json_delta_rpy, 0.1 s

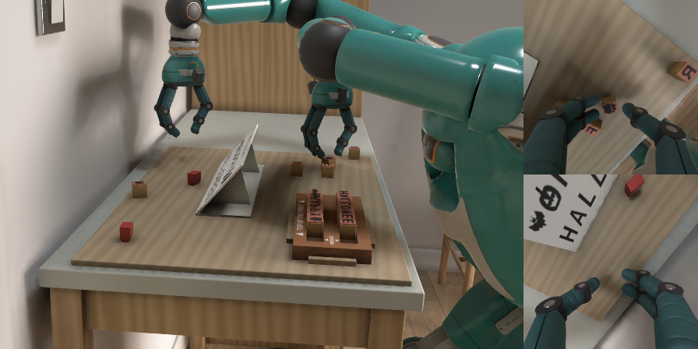R 596 -261 87, -1 0 -100, 89 45 0, 30, tips 0 -24 145, 12 23 146, -12 23 146. L 300 -235 52, 1 0 -100, -93 -36 -1, 31, tips 0 25 146, 12 -23 147, -12 -23 146. Base. Camera 559 1097 382, -9 -96 -28, -100 8 3

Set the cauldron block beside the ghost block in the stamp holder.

{"left": {"position": {"x": 0.4, "y": 0.2, "z": -4.4}}}
